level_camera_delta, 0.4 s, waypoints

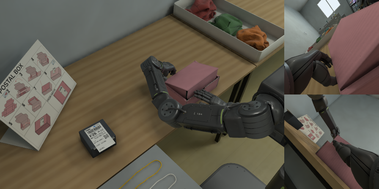R 299 1058 876, -65 69 33, -61 -72 31, 25, tips 46 87 62, 23 121 81, 4 128 86, -14 119 85, -33 103 72. L 147 1009 1034, 15 98 14, -70 21 -68, 35, tips 13 -15 104, 18 -63 105, 4 -63 105, -11 -64 102, -23 -65 92. Base. Camera 1076, 1 74 67, 100 -1 0

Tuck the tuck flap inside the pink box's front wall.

R504507497497500496499t499501500i500500500m499499502r499500500l500502497 L501500499500500500500t501500500i501500500r500499501l500500500
